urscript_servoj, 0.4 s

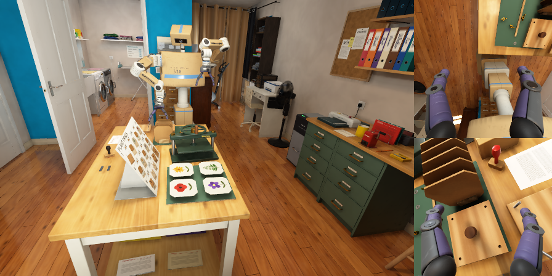R joints 83 29 -125 108 -52 -60 -75, 454 -270 915, 65 -15 -74, -44 -87 -22, 126, tips 0 -81 142, 0 80 143. L joints 124 10 -104 90 -83 33 -102, 389 128 1183, 0 0 -100, 0 -100 0, 126, tips 0 75 146, 0 -74 147. Torso joints 616. Base. Camera 2026 -308 1464, -87 25 -41, 26 97 5
servoj([1.4399, 0.5018, -2.1871, 1.8792, -0.8995, -1.0470, -1.3043]) # right
rq_move(0) # right
set_thumb([0.000, -0.081, 0.142]) # right
set_index([0.000, 0.080, 0.143]) # right
servoj([2.1602, 0.1745, -1.8174, 1.5668, -1.4431, 0.5735, -1.7848]) # left
rq_move(0) # left
set_thumb([0.000, 0.075, 0.146]) # left
set_index([0.000, -0.074, 0.147]) # left
set_torso([0.616])
set_base([0.000, 0.000, 0.0000])

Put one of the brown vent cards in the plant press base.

servoj([1.4196, 0.1929, -2.5120, 1.6890, -0.6222, -1.2653, -1.5164]) # right
set_thumb([0.000, -0.081, 0.143]) # right
set_base([0.000, 0.000, 0.0001])
